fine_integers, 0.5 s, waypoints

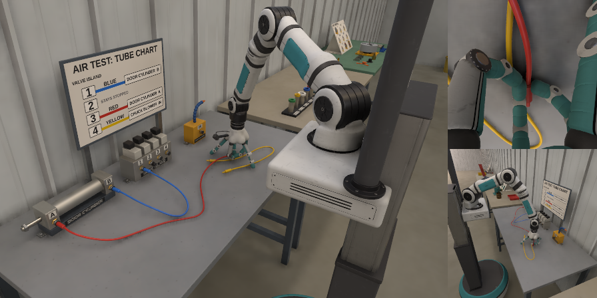R 513 -272 1, 0 1 -100, 0 -100 -1, 9, tips 0 -14 130, 105 -34 136, 13 12 132, -1 -5 130, -103 -34 136. Base. Camera -104 882 771, 44 -75 -49, -85 -52 3
51274,-27152,109,-31331,-33,16,851,0,-1431,12970,10499,-3434,13614,1282,1202,13246,-139,-468,13038,-10349,-3366,13611,0,0,0

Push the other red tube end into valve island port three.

51264,-27184,393,-31388,-51,76,0,0,62,11856,9984,-3263,14012,-112,-177,11822,1073,-1462,11633,-9696,-3130,14055,-3,-5,-1
